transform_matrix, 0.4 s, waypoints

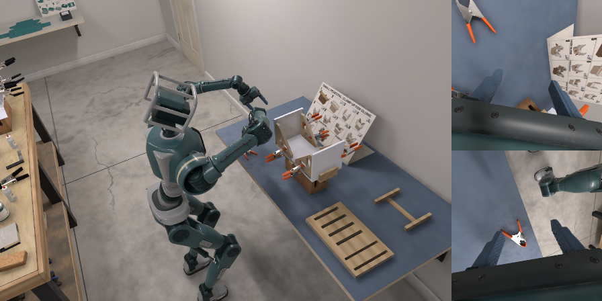R 423 37 943, -23 17 -96, -96 9 25, 80. L 610 245 997, 51 -25 -83, 69 -46 56, 80. Base. Camera -203 -1267 2163, 27 71 -65, 89 -44 -12
right matrix: -0.128 -0.965 -0.230 0.423 -0.982 0.091 0.165 0.037 -0.138 0.247 -0.959 0.943; gripper: 0.080
left matrix: 0.516 0.691 0.506 0.610 0.854 -0.458 -0.245 0.245 0.062 0.559 -0.827 0.997; gripper: 0.080
base: 0.000 0.000 0.000

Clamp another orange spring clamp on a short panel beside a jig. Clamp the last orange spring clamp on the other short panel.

right matrix: 0.115 -0.993 -0.027 0.460 -0.986 -0.118 0.119 0.090 -0.121 0.013 -0.993 0.879
left matrix: 0.196 0.948 0.252 0.623 0.977 -0.211 0.034 0.283 0.085 0.240 -0.967 0.929
